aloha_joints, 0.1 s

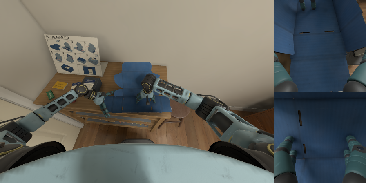R joints 45 23 -69 92 49 -91 -29, 427 -61 814, 0 0 -100, -1 100 0, 112, tips 18 -66 131, 19 66 131, -19 66 131, -19 -66 131. L joints 19 55 -45 93 102 -62 5, 397 181 814, -5 -70 -71, -100 8 0, 112, tips 18 94 113, 19 -95 112, -19 -95 113, -19 95 113. Torso joints 740. Base. Head 0 58. Camera 117 1 1426, 53 0 -85, 0 -100 0
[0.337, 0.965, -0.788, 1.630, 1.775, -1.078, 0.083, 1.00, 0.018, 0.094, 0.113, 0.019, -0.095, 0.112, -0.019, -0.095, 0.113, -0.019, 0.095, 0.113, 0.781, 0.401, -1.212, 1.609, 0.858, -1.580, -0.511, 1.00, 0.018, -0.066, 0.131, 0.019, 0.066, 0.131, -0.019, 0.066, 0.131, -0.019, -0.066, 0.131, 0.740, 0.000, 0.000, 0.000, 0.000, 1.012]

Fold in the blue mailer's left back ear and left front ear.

[0.312, 0.979, -0.784, 1.678, 1.754, -1.008, 0.177, 1.00, 0.018, 0.092, 0.115, 0.019, -0.091, 0.116, -0.019, -0.091, 0.116, -0.019, 0.091, 0.116, 0.766, 0.394, -1.226, 1.578, 0.847, -1.550, -0.521, 0.90, 0.019, -0.055, 0.134, 0.019, 0.057, 0.135, -0.019, 0.058, 0.134, -0.019, -0.056, 0.134, 0.738, 0.000, 0.000, 0.000, 0.000, 1.012]
